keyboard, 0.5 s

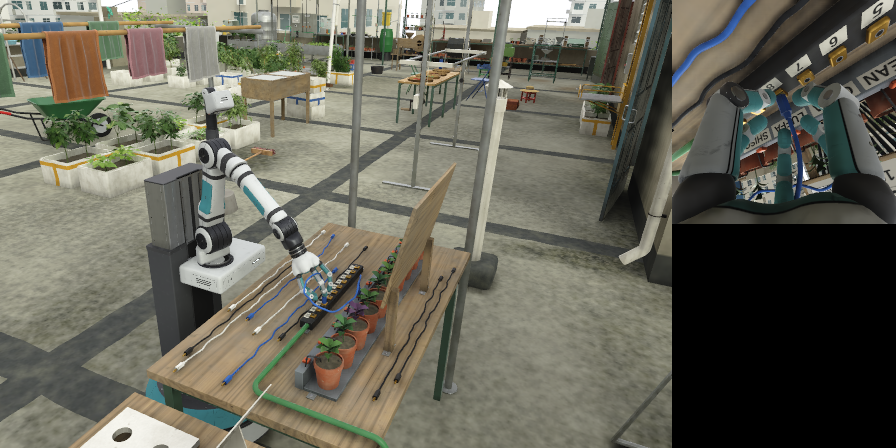R -29 906 1475, 49 84 -23, 76 -54 -36, 42, tips 0 -28 147, 27 -9 147, 17 23 147, -17 25 148, -28 -9 147. Base. Camera 983, 1 40 92, 100 -3 0

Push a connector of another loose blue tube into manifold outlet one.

> a46 r71 w22 x4 index -1 0 0 middle -1 -1 0 ring 2 -4 -1
